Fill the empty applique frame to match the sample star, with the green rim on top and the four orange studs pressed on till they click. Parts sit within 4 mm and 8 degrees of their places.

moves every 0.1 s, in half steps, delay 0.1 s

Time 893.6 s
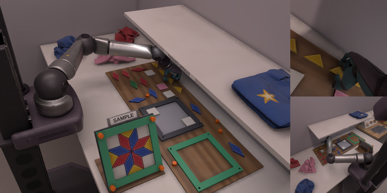C539 R552707542500600500591500541017t517525606i517570607m506544574r490540566l479539560e440649527

Ri500496501
Rt500502500i500496501
Rt500503500i500496500
Rt500499500i501495500
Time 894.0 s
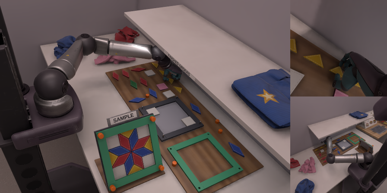C539 R552707543500600500591500541014t517526606i517566608m506544574r490540566l479539560e440649527

Ri501495500
Rt500497500i501495500
Ri500495500
Ri500495500
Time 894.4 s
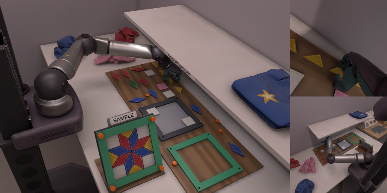C539 R552707543500600500591500541012t517524606i518560607m506544574r490540566l479539560e440649527

Ri500496500
Ri500496500
Ri500496500
Ri500496500
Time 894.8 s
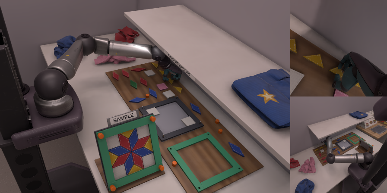C539 R552707542500600500591500541010t517524606i519555607m506544574r490540566l479539560e440649527

Rt500501500i500500501
Rt500504499i500498499m500500499r500500498l500500499
Rt500505499i500498499m500500497r500500497l501500497
Rt501504499r500500497
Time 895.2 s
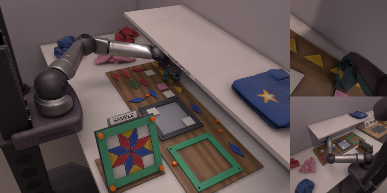C539 R552707542500600500591500541007t517527606i519553607m506544573r490540565l478539559e440649527

Rt501503499i501497499m500500497r500500497l501501497
Rt500503499m500500497r500500497l500500498
Rt500503500i500497500m500500497r500500497l500500498
Ri500498500m500500497r500500497l500500498
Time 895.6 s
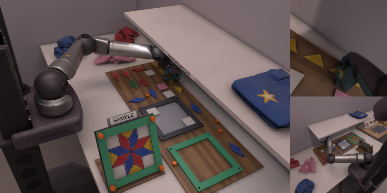C539 R552707543500600500591500541000t518531605i520550606m506544569r490540561l479539556e440649527

Rt500503502i499502502m500500506r500500505l500500504
Rt500504501
Rt500504501
R500492498t500505500
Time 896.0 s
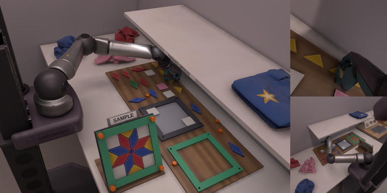C539 R552707542500600500591500541000t518536606i519551607m507543574r490540566l479539559e440649527

R499484496t500505500
R499464494500502500500t500505500e496490501
R498448488500506500500t500505500
R494446475500516500500t500502498i500497498m500500499
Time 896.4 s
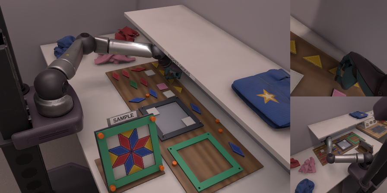C539 R552703542500600500592500540000t517540607i519552608m507544575r490540566l479539559e440648527

R490458461500528500500t501503497i501495497m500500497r500500497l500500498
R485474448500538500500t501503497
R484488440500544500500m500500497r500500497l501500497e470514505
R483494434500548500500t500502499i500498499m500500497r500500497e472522503
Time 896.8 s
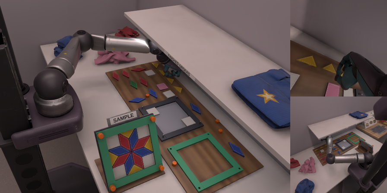C539 R550697536500600500597500524000t518540606i519551607m507544572r490540563l479539557e437646527

R483498432500548500500m500500497l500501498e474526502
R483496432500548500500m500500497r500501498l500501498e478520502
R483500432500548500500t500502499e484520501
R483498432500548500500i500499499e488520500
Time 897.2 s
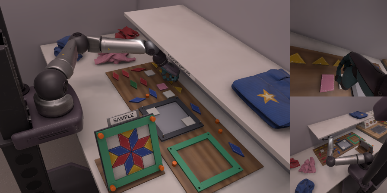C539 R547697524500600501600500496000t517540606i519551608m507544568r490541561l479540555e432649528

R482498430498550500500e492522499
R483500432498548500500e494522499
R483498432498550500500t500501499e500522498
R483498432500548500500e502520498
